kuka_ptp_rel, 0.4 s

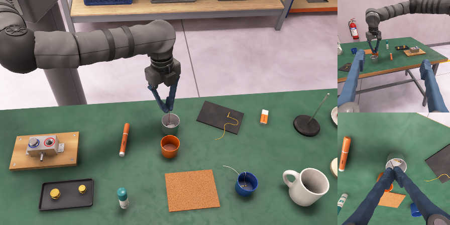R joints 95 43 -104 90 -126 94 -120, 611 -282 925, 14 -12 -98, 63 78 0, 0. L joints 7 31 6 129 -96 86 -79, 396 116 1097, 14 -99 -7, -97 -13 -19, 124. Camera 760 -855 1657, -15 60 -79, 96 28 3

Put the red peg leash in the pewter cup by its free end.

R: PTP_REL {A1 -0.37, A2 -0.10, A3 -0.06, A4 -0.19, A5 -0.08, A6 -0.40, A7 0.18}
R: GRIP(0.2)
